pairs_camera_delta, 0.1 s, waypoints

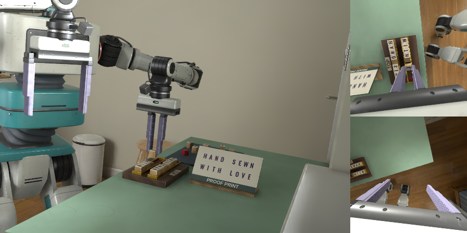R -281 -18 1017, -11 98 18, -73 4 -68, 128. L -65 102 1346, -10 98 18, -92 -16 35, 21. Base. Camera 418, 11 -98 -17

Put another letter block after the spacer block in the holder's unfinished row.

R: position x=+0 y=+0 z=+0 | L: position x=+0 y=+2 z=+0 rotation rx=+0.0 ry=+0.8 rz=+0.6 grip=-21 | base forward=+0 left=+0 turn_left=+0.0
